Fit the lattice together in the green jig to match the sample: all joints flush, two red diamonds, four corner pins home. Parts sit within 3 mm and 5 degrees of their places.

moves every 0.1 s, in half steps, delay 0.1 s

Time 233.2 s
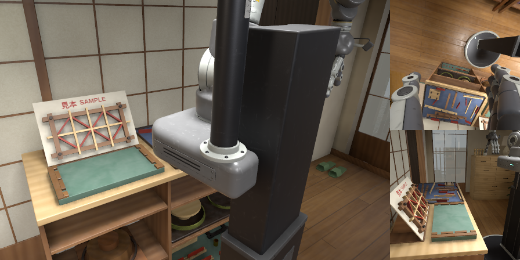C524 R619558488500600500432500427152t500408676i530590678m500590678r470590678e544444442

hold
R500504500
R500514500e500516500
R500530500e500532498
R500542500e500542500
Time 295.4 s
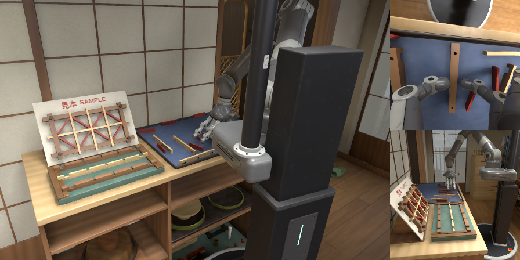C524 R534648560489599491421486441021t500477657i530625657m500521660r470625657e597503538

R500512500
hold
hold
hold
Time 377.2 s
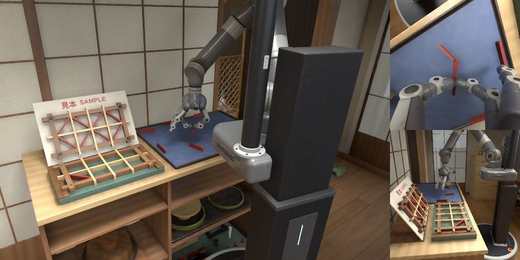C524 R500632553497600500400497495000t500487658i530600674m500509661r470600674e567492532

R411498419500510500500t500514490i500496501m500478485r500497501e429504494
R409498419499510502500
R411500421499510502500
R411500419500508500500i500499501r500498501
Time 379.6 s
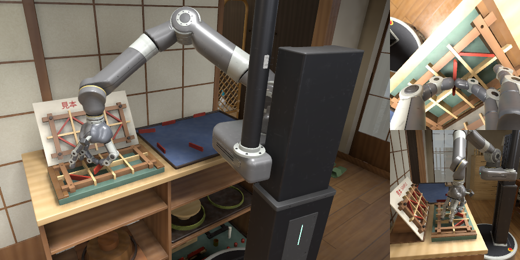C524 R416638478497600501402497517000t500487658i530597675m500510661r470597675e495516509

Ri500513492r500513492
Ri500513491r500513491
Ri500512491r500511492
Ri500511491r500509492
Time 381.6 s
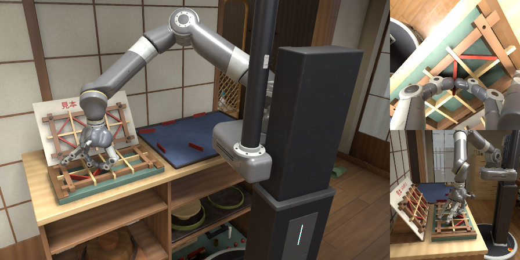C524 R415642477495600502402495518000t500487658i530627655m500510661r470624656e494517508

R500510502
R500508500
R500506500
R500504502
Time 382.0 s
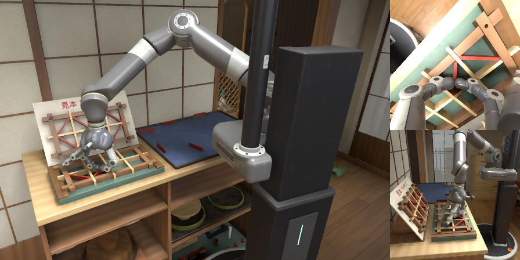C524 R416644477495600501402495518000t500487658i530627655m500510661r470624656e493518508

R500502500
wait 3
Rt500507495m500488493r500500501
Rt500500501m500499500r500499500
Rt500498500m500501500r500499500
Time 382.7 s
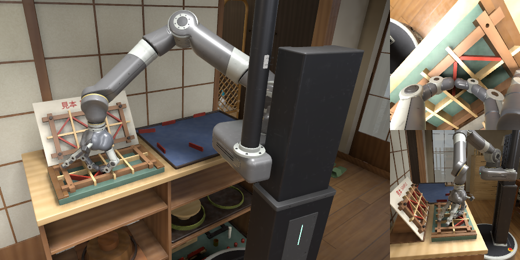C524 R416645477495600501402495518000t500487658i530627655m500510661r470625656e493518508

Rt500497500m500503500
Rt500495500m500505500r500501499
Rt500495500m500507500r500502499
Ri500499501r500501500
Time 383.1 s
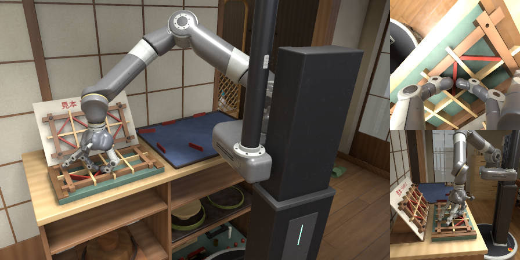C524 R416645477495600501402495518006t500483659i530627655m500513661r470623657e493518508

Rt500498499m500503499
Ri500498501r500501500
Ri500499501r500501500
hold
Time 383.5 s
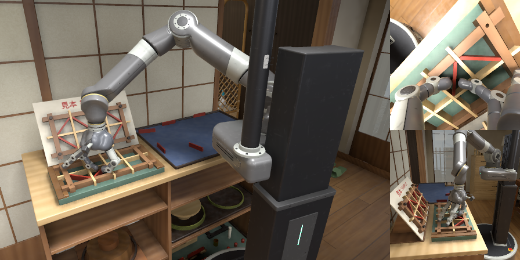C524 R416645477495600501402495518013t500481658i530624657m500517660r470625656e493518508

hold
hold
hold
R500484500
R503468503
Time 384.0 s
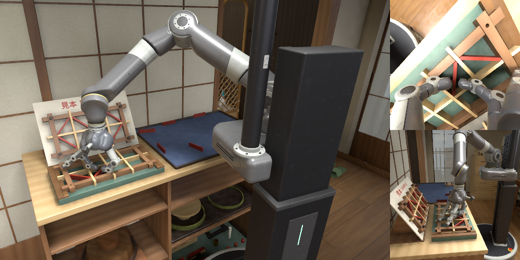C524 R416645477495600501402495518013t500481658i530625657m500517660r470625657e493518508

R515464511500496500500
R532470523500494500500
R553482541500488500500
R573492557500482498500e554470547
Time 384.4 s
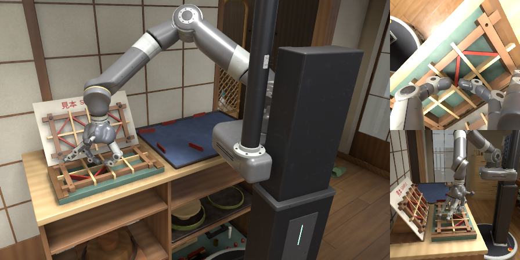C524 R419638480494600501401494515013t500481658i530625657m500517660r470625657e498513510

R589498569500478498500e566470554
R596500576500472498500e574466552
R600500575500466498500e580468549
R600500575500462498500e581474546
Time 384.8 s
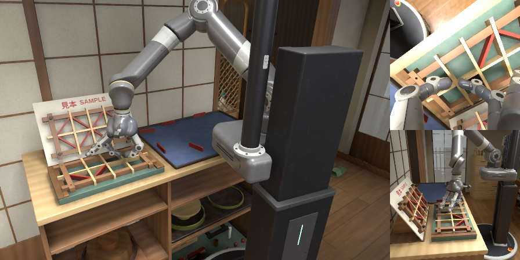C524 R438637494494600500400494498013t500481658i530625657m500517660r470625657e513505520

R601502577500458498500e584478544
R601500577500456498500e586482541
R601500577501456496500e587486537
R599500577501456498500
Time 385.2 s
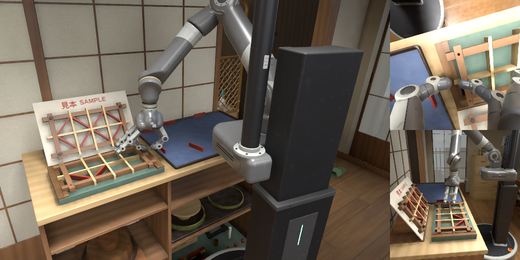C524 R460637511495600499406495466013t500481658i530625657m500517660r470625657e532499530

R599502577500458498500
R601500577500460498500
R601500577501466498500
R598502573501472498500
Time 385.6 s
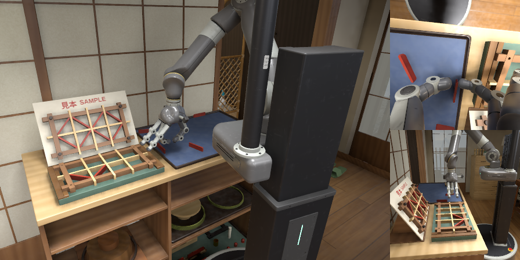C524 R483637528496600497422495437013t500481658i530625657m500517660r470625657e553496535

R588512567501478498500e573506513
R576522560501482498500
R553526541500488498500
R530524524501494498500
